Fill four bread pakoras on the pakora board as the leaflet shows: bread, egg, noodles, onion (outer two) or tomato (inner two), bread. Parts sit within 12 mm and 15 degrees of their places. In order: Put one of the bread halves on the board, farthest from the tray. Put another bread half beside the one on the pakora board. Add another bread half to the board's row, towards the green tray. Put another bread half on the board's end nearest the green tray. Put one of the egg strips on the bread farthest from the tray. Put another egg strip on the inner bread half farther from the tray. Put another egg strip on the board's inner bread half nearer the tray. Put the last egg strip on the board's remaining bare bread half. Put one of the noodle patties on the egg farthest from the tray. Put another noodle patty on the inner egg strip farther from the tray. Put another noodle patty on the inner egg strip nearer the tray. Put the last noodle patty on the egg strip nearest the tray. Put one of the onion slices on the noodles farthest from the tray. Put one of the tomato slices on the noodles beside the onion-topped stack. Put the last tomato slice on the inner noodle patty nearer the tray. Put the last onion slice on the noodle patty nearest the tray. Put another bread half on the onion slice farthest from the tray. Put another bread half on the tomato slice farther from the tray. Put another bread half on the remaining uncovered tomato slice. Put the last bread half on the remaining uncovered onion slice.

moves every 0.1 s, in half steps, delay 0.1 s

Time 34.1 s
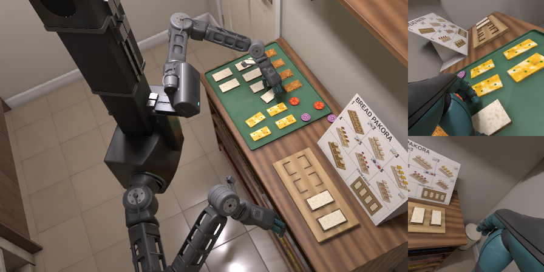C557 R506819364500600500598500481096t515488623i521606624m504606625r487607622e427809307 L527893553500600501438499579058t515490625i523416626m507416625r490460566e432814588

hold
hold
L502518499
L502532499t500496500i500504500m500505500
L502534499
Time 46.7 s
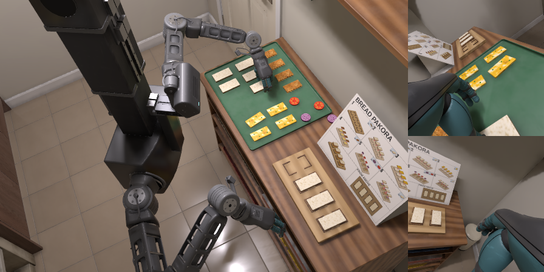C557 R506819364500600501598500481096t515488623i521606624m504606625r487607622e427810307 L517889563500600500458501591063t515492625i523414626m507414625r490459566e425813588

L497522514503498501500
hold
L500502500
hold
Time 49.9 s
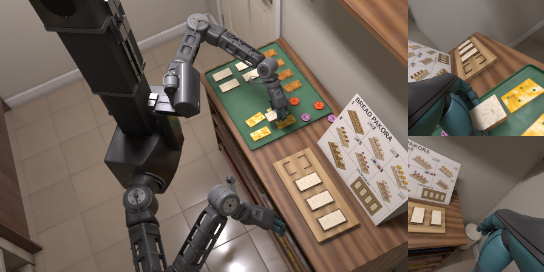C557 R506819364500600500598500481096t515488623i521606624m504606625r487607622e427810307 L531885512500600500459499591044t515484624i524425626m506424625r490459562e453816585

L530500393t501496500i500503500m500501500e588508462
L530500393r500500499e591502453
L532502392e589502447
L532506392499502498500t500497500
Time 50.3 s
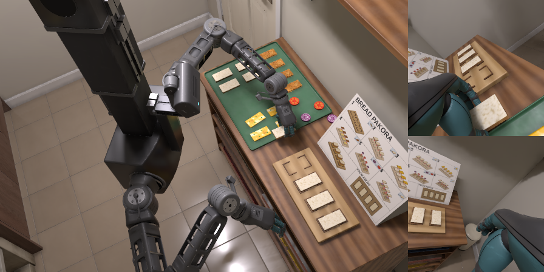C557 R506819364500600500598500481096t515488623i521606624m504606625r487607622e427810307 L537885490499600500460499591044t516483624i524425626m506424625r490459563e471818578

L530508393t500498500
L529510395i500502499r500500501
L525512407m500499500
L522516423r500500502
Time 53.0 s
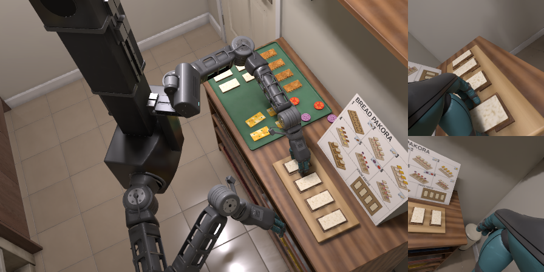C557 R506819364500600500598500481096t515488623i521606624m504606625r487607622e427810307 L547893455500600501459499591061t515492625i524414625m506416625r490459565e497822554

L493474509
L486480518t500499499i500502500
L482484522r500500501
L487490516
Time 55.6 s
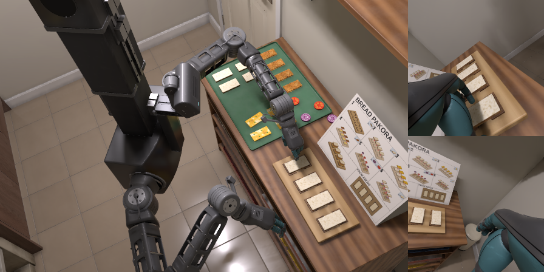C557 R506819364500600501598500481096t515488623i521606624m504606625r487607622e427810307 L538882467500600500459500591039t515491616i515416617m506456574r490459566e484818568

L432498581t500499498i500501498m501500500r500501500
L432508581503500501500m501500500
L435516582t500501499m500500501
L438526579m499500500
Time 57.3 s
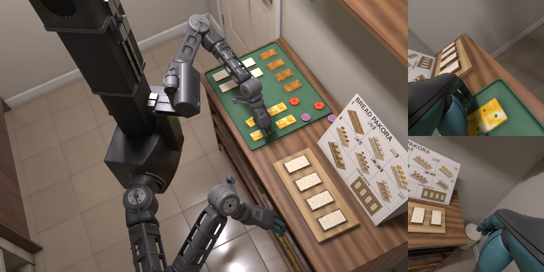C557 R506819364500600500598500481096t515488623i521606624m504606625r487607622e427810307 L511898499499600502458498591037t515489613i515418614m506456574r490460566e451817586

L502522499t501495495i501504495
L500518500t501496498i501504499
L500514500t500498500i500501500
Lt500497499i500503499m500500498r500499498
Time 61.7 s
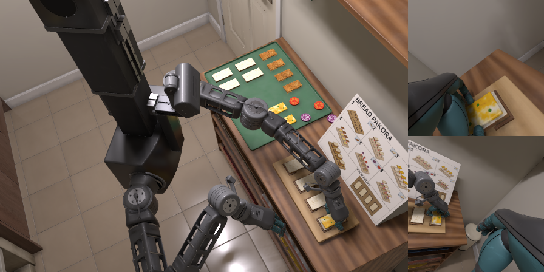C557 R506819364500600500598500481096t515488623i521606624m504606625r487607622e427810307 L573896393499600502461498592026t517481607i516425608m507455564r490458557e505831479

Lt499503501i500497500
Lt498505503i499495503
Lt499507506i499494506m500501504r500501504
Lt499504503i499496505m500500506r500501505
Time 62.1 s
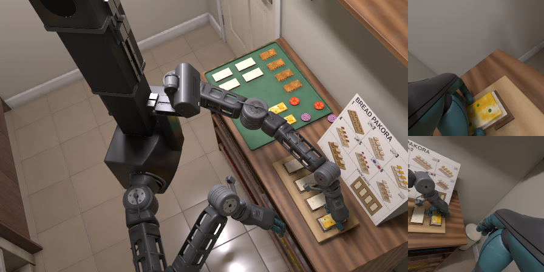C557 R506819364500600500598500481096t515488623i521606624m504606625r487607622e427810307 L573896393499600502461498592034t515487610i515419611m507456565r490458558e505831479

Lt500502502m500500506r500502506
Lm500500506r500501505
L500498500
L500492500r500500502
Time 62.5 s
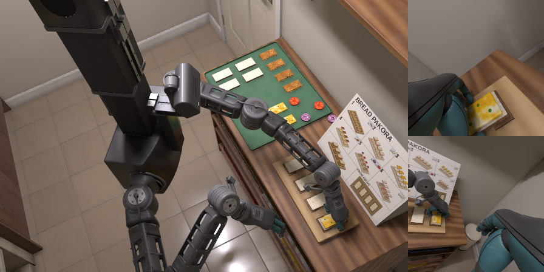C557 R506819364500600500598500481096t515488623i521606624m504606625r487607622e427810307 L573896393499600502461498592037t515489612i515417614m507456573r490460565e506831479

L500482500
L498470505
L492462531
L487462561t500501501i500500501e532472597
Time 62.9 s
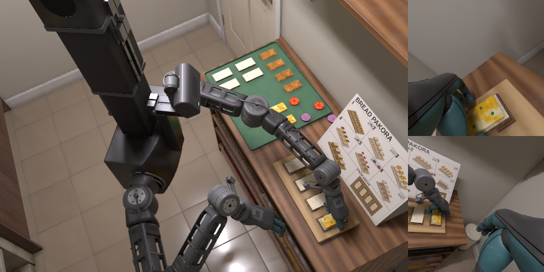C557 R506819364500600500598500481096t515488623i521606624m504606625r487607622e427810307 L573892393500600502461498592037t515489612i515417614m507456574r490460566e506830481

L479470591
L470478607501500502500
L467488615
L467490615e492484631
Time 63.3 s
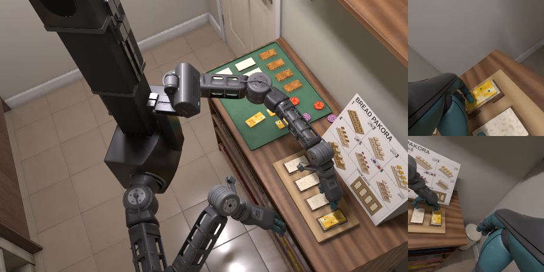C557 R506819364500600501598500481096t515488623i521606624m504606625r487607622e427810307 L568886412500600502461498592038t515489613i515417614m507456574r490460566e512825504

L467492615e484484622
L469494616501498502500e472488619
L469500616e465494611
L469500616e459496605
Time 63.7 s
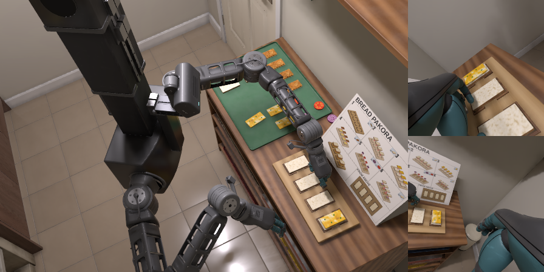C557 R506819364500600501598500481096t515488623i521606624m504606625r487607622e427810307 L562884435500600502460498592038t515489613i515417614m507456574r490460566e509822530

L467500617e451498602
L469502616e446496595
L468506615501498502500e440492591
L468506615
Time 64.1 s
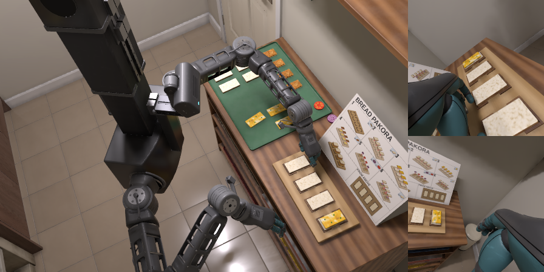C557 R506819364500600501598500481096t515488623i521606624m504606625r487607622e427810307 L556885459500600502460498592038t515489613i515417614m507456574r490460566e499821551

L468508615
L471508616
L470512614
L470514614500498500500
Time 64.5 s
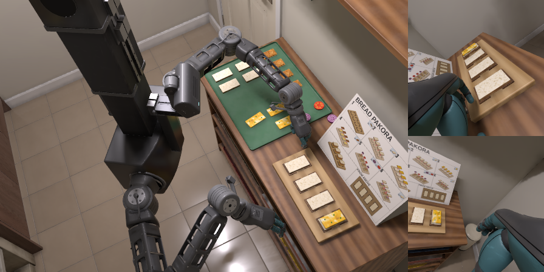C557 R506819364500600501598500481096t515488623i521606624m504606625r487607622e427810307 L549886482499600502459498591038t515489613i515417614m507456574r490460566e485821568

L470520612
L471524609
L476530595
L481534575
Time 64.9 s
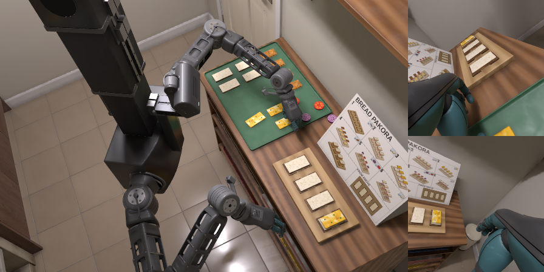C557 R506819364500600501598500481096t515488623i521606624m504606625r487607622e427810307 L543890505500600502458498591038t515489613i515417614m507456574r490460566e469820579

L489534545
L494528519
L499518503
L500506500
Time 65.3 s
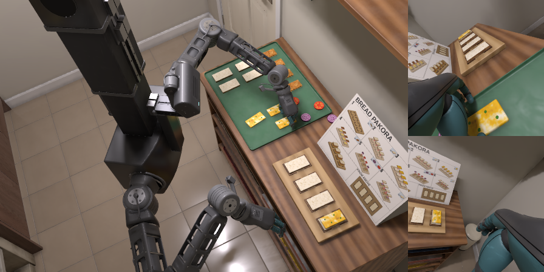C557 R506819364500600501598500481096t515488623i521606624m504606625r487607622e427810307 L541896513499600502458498591038t515489613i515417614m507456574r490460566e463819582

hold
hold
hold
L500514500500498500500
L500526500t501496495i501505493
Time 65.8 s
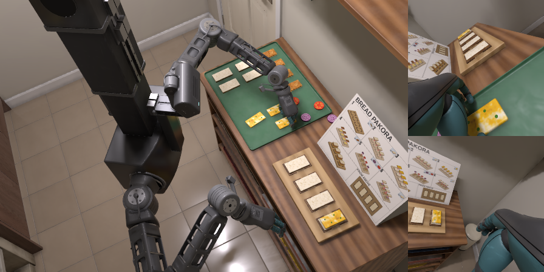C557 R506819364500600500598500481096t515488623i521606624m504606625r487607622e427810307 L541897513499600502458498591038t515489613i515417614m507456574r490460566e463820582

L500530500t501494494
L500524500i501504495
L500516500t501496498i501504499
L500512500t501497499i500501500
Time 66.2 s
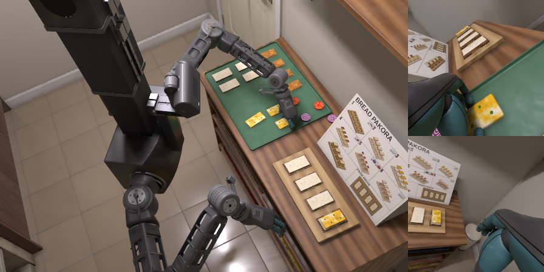C557 R506819364500600500598500481096t515488623i521606624m504606625r487607622e427810307 L541902513499600502458498591028t516483607i516424608m507456574r490460566e464821581

Li500503499
Lt500497499i500504499m500500497r500500497
hold
Lt500496499i501505499m500500497r500500497
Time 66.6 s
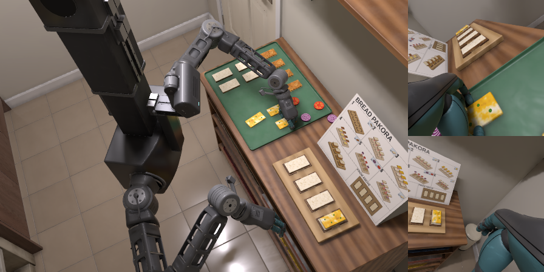C557 R506819364500600500598500481096t515488623i521606624m504606625r487607622e427810307 L541903513499600502458498591026t516482606i516425607m507456571r490460563e464821581

Lm500500497r500500497
L500494500498500501500m500500497
L500480500m500500497r500500497
L503462486m500500497r500499498
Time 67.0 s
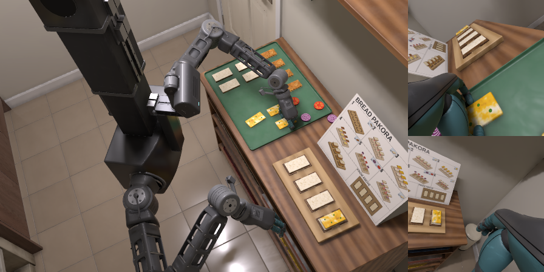C557 R506819364500600500598500481096t515488623i521606624m504606625r487607622e427810307 L541902513499600502458498591026t516481607i517425607m507456568r490460560e464821581

L509448462e515488494
L516446434m500499498r500499499
L523454408500502500500
L526466392r500499499
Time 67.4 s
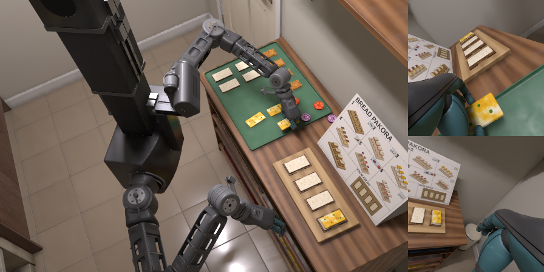C557 R506819364500600501598500481096t515488623i521606624m504606625r487607622e427809307 L543893504499600501458498591026t516481607i517425607m507455565r490459558e467819580

L527474385
L527480385e579504443
L527486385500502500500e579500436
L529488384
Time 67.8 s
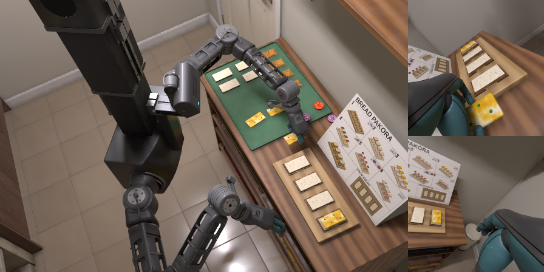C557 R506819364500600500598500481096t515488623i521606624m504606625r487607622e427810307 L549888478499600502459498591026t516481607i517425607m507455565r490458558e485821567

L528494382
L526496383
L527498385500502500500e564504410
L527500385e558500405
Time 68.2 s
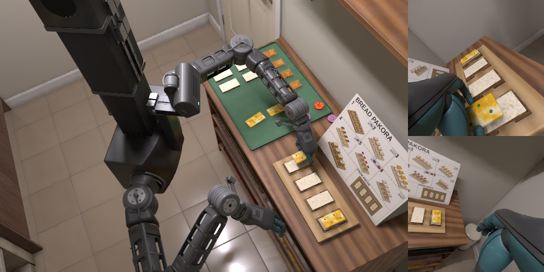C557 R506819364500600500598500481096t515488623i521606624m504606625r487607622e427810307 L555887454498600502460497591026t516481607i517425607m507455565r490458558e499822550

L529502384499502498500
L527506385
L527512389
L524516399
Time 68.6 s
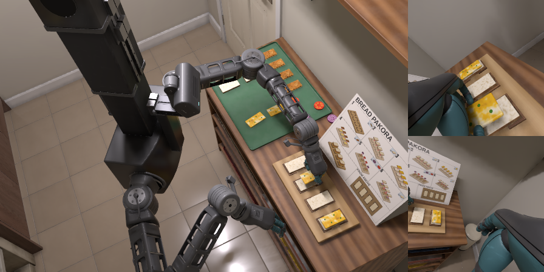C557 R506819364500600500598500481096t515488623i521606624m504606625r487607622e427810307 L560888434498600502460498592026t516481607i517425607m507455565r490458558e507823535

L522518411499502498500e519510408
L518522429
L514526448
L508528469
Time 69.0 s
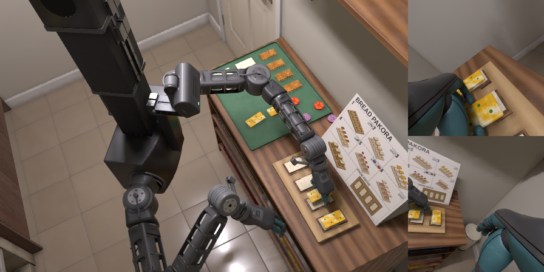C557 R506819364500600500598500481096t515488623i521606624m504606625r487607622e427810307 L564892415499600502461498592026t516481607i517425607m507455565r490458558e511827513

L503524486
L501516497
hold
hold
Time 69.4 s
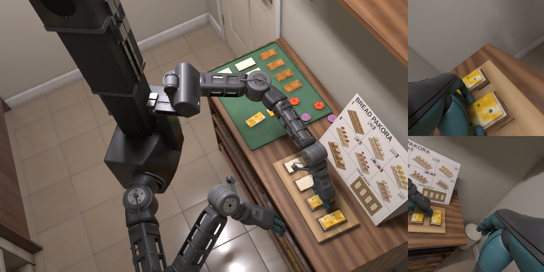C557 R506819364500600500598500481096t515488623i521606624m504606625r487607622e427810307 L565896414499600502461498592026t516481607i517425607m507455565r490458558e511829510

hold
Lt500498500i500502500
Lt499500500i500501500
Lt499502501i500498500
Lt499505502i499496501
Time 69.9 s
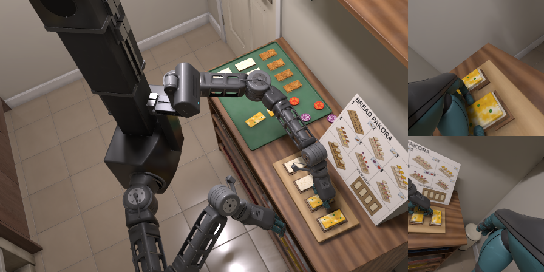C557 R506819364500600500598500481096t515488623i521606624m504606625r487607622e427810307 L565896414499600502461498592027t516482607i517425608m507455565r490458558e511829511

Lt499507505i499494505m500501502r500501502
Li499494506m500501505r500501505
Lm500501507r500501506
Li500499501r500501505
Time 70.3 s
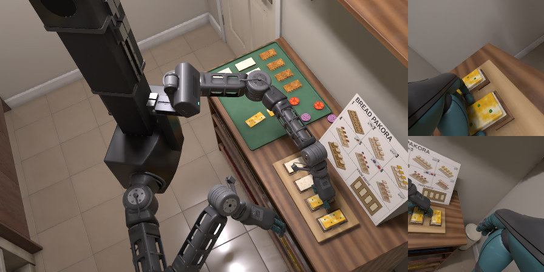C557 R506819364500600500598500481096t515488623i521606624m504606625r487607622e427810307 L565896414499600502461498592036t515489612i515418613m507456568r490459561e511829511

L500498500m499500504
L500496500r500500502
L502488499m500500502
L500478500
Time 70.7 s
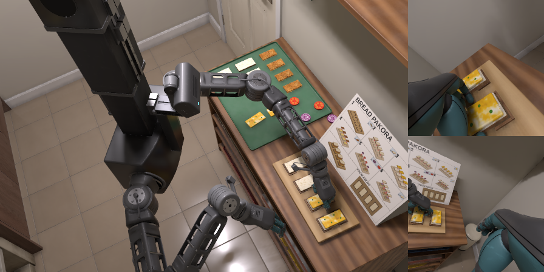C557 R506819364500600500598500481096t515488623i521606624m504606625r487607622e427810307 L565895414499600502461498592037t515489612i515418613m506456574r490460565e511829511

L495466515
L488460541
L483464573t500500501i500500501
L475474597e483476603
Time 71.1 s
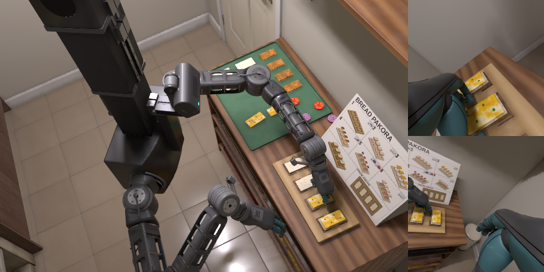C557 R506819364500600501598500481096t515488623i521606624m504606625r487607622e427810307 L563888421500600501461498592037t515489612i515417614m506456574r490460566e511825520

L469482610501498502500e476476607
L468486613
L468492613
L470494612
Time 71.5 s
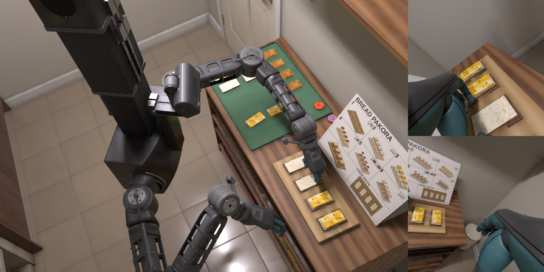C557 R506819364500600501598500481096t515488623i521606624m504606625r487607622e427810307 L557884443499600502460498592037t515489613i515418614m506456574r490460566e504822542

L470498612
L468500615501498502500e440488589
L468502615
L470502614
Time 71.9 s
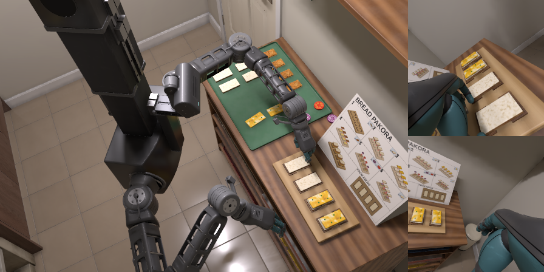C557 R506819364500600501598500481096t515488623i521606624m504606625r487607622e427810307 L551884464499600502459498591037t515489613i515418614m506456574r490460566e495821557

L470504612
L470504612
L468506613
L470508612500498500500
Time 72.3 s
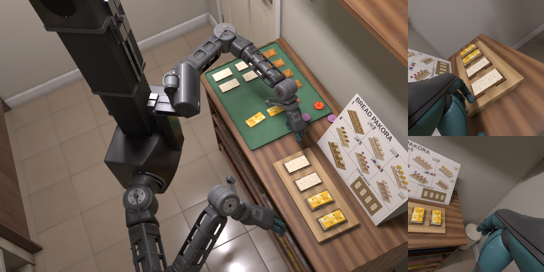C557 R506819364500600501598500481096t515488623i521606624m504606625r487607622e427810307 L544885489499600501459498591037t515489613i515418614m506456574r490460566e475819575

L470512612
L470514612
L470518612
L471522611501498502500
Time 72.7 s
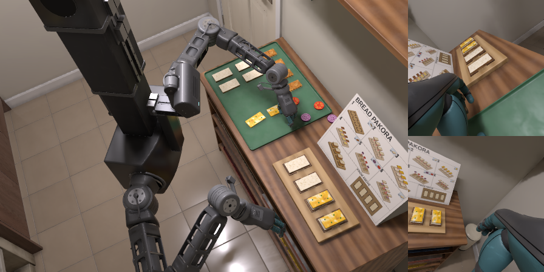C557 R506819364500600501598500481096t515488623i521606624m504606625r487607622e427810307 L537887512499600501459499591037t515489613i515418614m506456574r490460566e459817584

L473528600
L478534583
L485536557
L492532531
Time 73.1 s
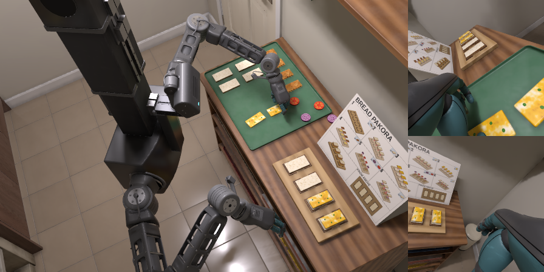C557 R506819364500600501598500481096t515488623i521606624m504606625r487607622e427810307 L533894530499600501458498591037t515489613i515418614m506456574r490460566e449815586

L497522510
hold
L500504500
hold
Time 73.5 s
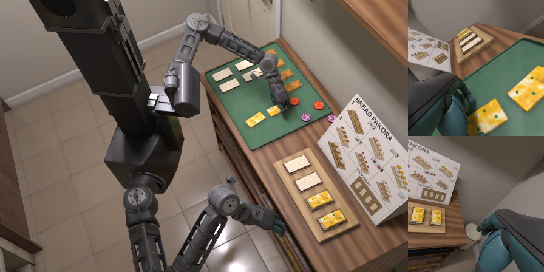C557 R506819364500600500598500481096t515488623i521606624m504606625r487607622e427810307 L532897531499600502458498591037t515489613i515418614m506456574r490460566e449815586

hold
L500514500
L500526500501500497500t501496495i501504493
L500528500t501495494
L500522500t501495495i500504495
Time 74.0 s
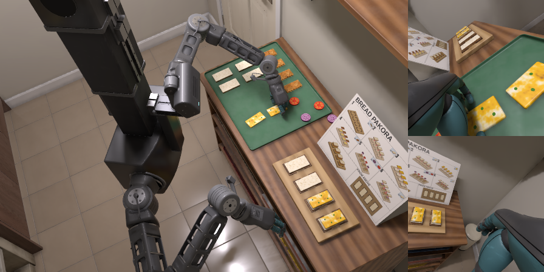C557 R506819364500600500598500481096t515488623i521606624m504606625r487607622e427810307 L532901531499600502458498591032t516485609i516421609m506456574r490460566e450816586

L500516500t500496498i500504499
L500512500i500501500
L500506500t500497499i500503499m500500499r500500499
Lt501496499i501504499m500500497r500500497
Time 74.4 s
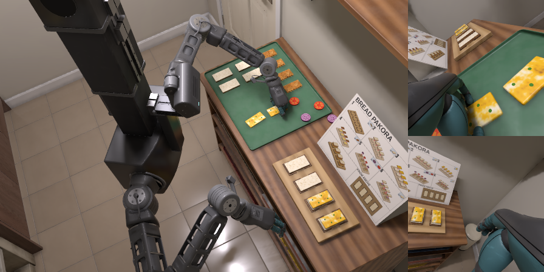C557 R506819364500600500598500481096t515488623i521606624m504606625r487607622e427810307 L532903531500600502458498591027t516482607i516424607m506456574r490460566e451816586

hold
Lm500500497r500500497
Lt500496499i500504499m500500497r500500497
L499494498m500500497
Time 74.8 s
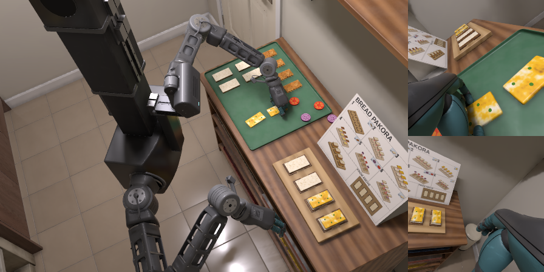C557 R506819364500600500598500481096t515488623i521606624m504606625r487607622e427810307 L532903531500600502458498591026t516481606i517425607m506456571r490460562e451816586

L499480498m500500497r500500497
L504464488
L509448467m500500497r500499498
L515446439
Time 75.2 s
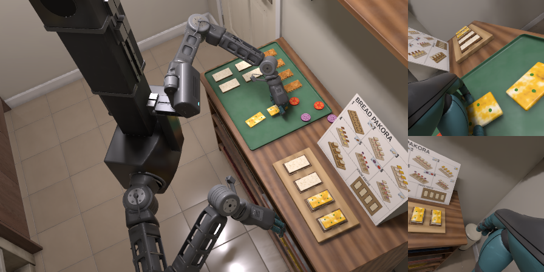C557 R506819364500600501598500481096t515488623i521606624m504606625r487607622e427810307 L533898529500600502458498591025t516481606i516425607m506456567r490459559e450816586

L522454411
L526466394501502502500m500499499r500499499
L528474387e574512474
L528480387500502500500e580504468
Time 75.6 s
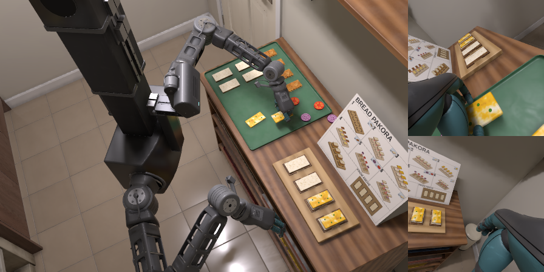C557 R506819364500600500598500481096t515488623i521606624m504606625r487607622e427810307 L538889508499600503459497591026t516481606i516425607m506455565r490458557e462818582

L528486387e580504461
L528490387
L528494387
L527496385497502499500
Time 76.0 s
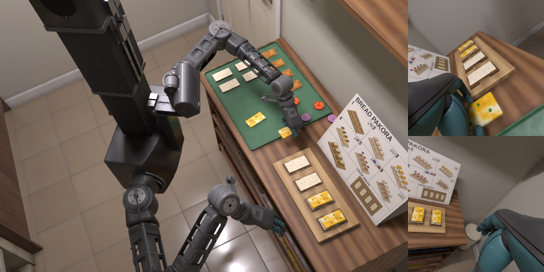C557 R506819364500600500598500481096t515488623i521606624m504606625r487607622e427810307 L544887485499600503459497591026t516481606i516425607m506455565r490458557e478820573

L528498387
L528500387500502500500
L528504387e575504416
L526508388
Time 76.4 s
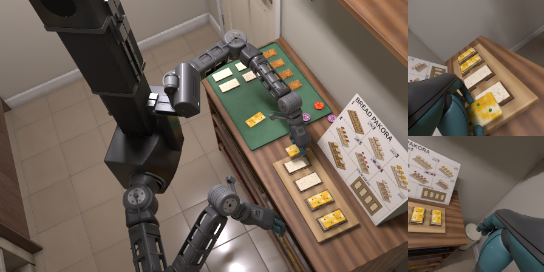C557 R506819364500600500598500481096t515488623i521606624m504606625r487607622e427810307 L549887462498600503460497592026t516481606i516425607m506455565r490458557e494822558

L526510392
L525514401499502498500
L521516413
L517522432
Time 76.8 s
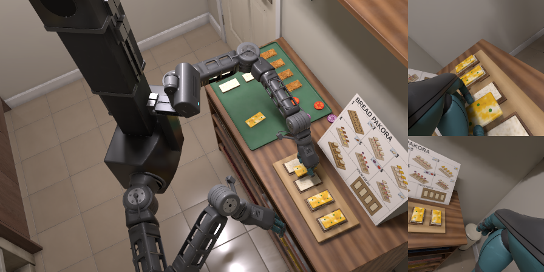C557 R506819364500600500598500481096t515488623i521606624m504606625r487607622e427810307 L554889444499600503461497592026t516481606i516425607m506455565r490458557e503823545

L513526450e518510452
L508528469e511506468
L503522486
L501516497
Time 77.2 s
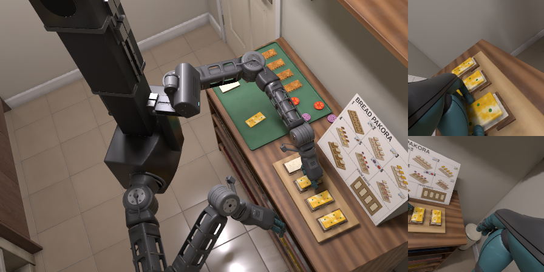C557 R506819364500600500598500481096t515488623i521606624m504606625r487607622e427810307 L556894434499600502461497592026t516481606i516425607m506455565r490458557e507826534

hold
hold
hold
Lt500498500i500502500
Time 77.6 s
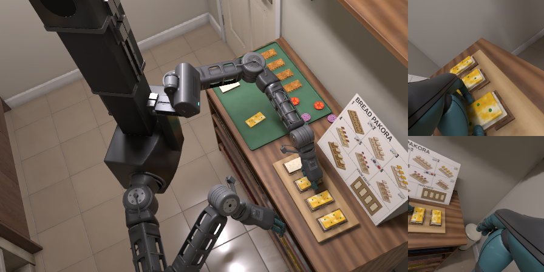C557 R506819364500600500598500481096t515488623i521606624m504606625r487607622e427810307 L556896434499600502461498592026t516481606i516425607m506455565r490458557e507827533

Lt501500500i500501500
Lt499502501i500498500
Lt499504502i499496502
Lt498507505i499495505m500501502r500501502
